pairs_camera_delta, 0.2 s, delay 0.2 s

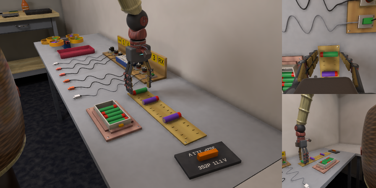R -7 -33 968, 3 89 46, 87 -25 42, 83. Camera 463, -3 -88 -47

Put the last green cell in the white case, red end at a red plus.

position x=+0 y=+3 z=+1 rotation rx=+0.6 ry=-0.1 rz=+0.2 grip=-20
